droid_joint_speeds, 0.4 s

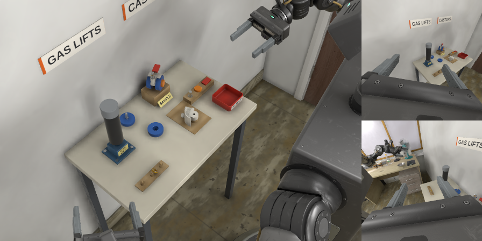R joints 29 64 -5 141 -47 15 -91, 402 -193 419, 31 92 -24, 95 -30 5, 76. L joints -32 60 51 131 -42 15 -119, 426 400 368, 75 -64 -20, -67 -70 -26, 110. Torso joints 737. Camera 64 642 1179, 35 -52 -78, -84 -55 -1

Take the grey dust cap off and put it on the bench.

[0.78, -0.67, -0.78, -0.15, -0.63, -0.94, 0.42, 0.31, 0.00, 0.00, 0.01, 0.00, 0.00, 0.00, 0.00, 0.00, 0.000]
